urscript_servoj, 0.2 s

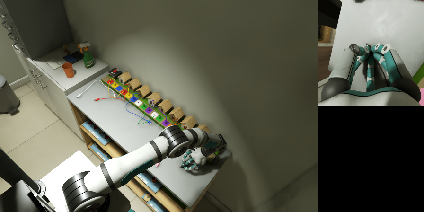R joints 18 76 59 10 78 13, 576 -120 20, -47 33 -82, 67 -48 -57, 15, tips 0 -15 147, 16 -5 147, 9 12 147, -10 12 147, -15 -5 147. Torso joints 774. Base. Camera 16 -319 1203, 51 39 -77, 66 -75 6
servoj([0.3119, 1.3274, 1.0377, 0.1775, 1.3667, 0.2191])
rq_move(231)
set_thumb([0.000, -0.015, 0.147])
set_index([0.016, -0.005, 0.147])
set_middle([0.009, 0.012, 0.147])
set_ring([-0.010, 0.012, 0.147])
set_little([-0.015, -0.005, 0.147])
set_torso([0.774])
set_base([0.000, 0.000, 0.0000])

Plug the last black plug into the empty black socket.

servoj([0.3122, 1.3285, 1.0395, 0.1772, 1.3667, 0.2177])
rq_move(239)
set_thumb([0.000, -0.012, 0.145])
set_index([0.012, -0.003, 0.144])
set_middle([0.006, 0.009, 0.144])
set_ring([-0.007, 0.009, 0.144])
set_little([-0.010, -0.004, 0.144])
set_base([0.000, 0.000, -0.0001])
